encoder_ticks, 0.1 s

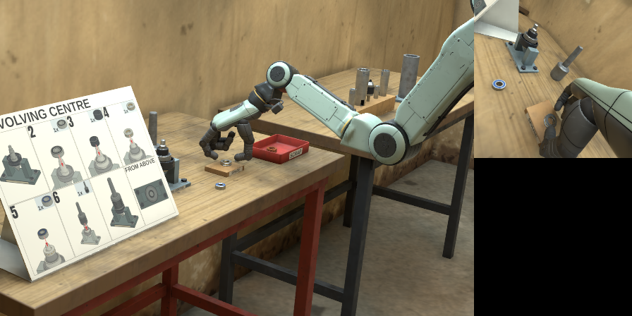R joints 20 24 87 23 -80 -36, 694 -126 844, 3 1 -100, 95 31 3, 24, tips 22 27 129, 22 86 131, 8 53 89, -13 48 80. Torso joints 626. Camera 74 1704 1500, 29 -90 -32, -94 -33 7
2280,2318,3040,2314,1139,1635,24,22,27,129,22,86,131,8,53,89,-13,48,80,626

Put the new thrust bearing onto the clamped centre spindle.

2280,2313,3026,2316,1159,1626,23,22,27,129,22,86,131,8,53,89,-13,48,79,626
